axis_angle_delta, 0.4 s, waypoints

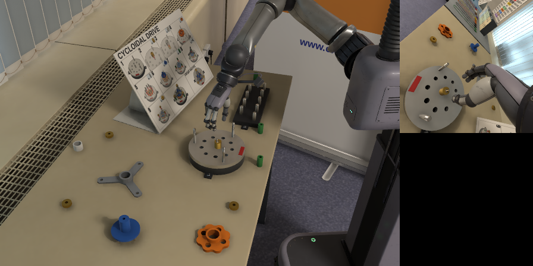R 503 -23 132, 0 -1 -100, 68 73 0, 43, tips 13 12 104, 20 67 105, 6 67 105, -8 35 53. Base. Camera 617 1023 903, -4 -79 -61, -100 6 0

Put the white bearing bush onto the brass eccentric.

position: -0.1 0.0 0.1; gripper: 4.3; thumb: 0.0 0.0 0.0; index: 0.0 0.0 0.0; middle: 0.0 0.0 0.0; ring: 0.0 -0.1 0.2
base: 0.4 0.1 0.4
